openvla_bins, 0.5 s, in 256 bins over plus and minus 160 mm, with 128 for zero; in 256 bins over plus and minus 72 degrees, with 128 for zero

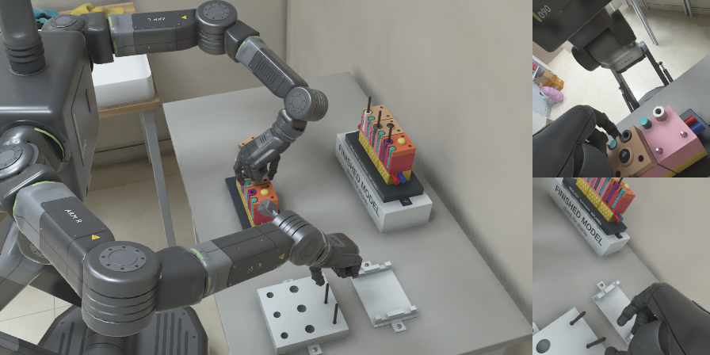R 123 187 1143, 1 72 69, 81 -41 42, 17, tips 15 25 124, 15 69 126, 6 44 74, -10 40 66, -21 39 59. L -20 1 1353, 0 74 67, 97 -18 19, 30, tips 15 -19 123, 14 -82 123, 6 -45 63, -11 -43 56, -22 -42 51. Base. Camera 1037, -1 -73 -68

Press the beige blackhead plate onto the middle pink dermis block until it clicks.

129 128 128 128 128 128 44 128 128 128 128 128 128 128 128 128 128 128 128 128 128 128 129 120 120 128 128 128 40 128 128 128 128 128 128 128 128 128 128 128 128 128 128 127 128 128 128
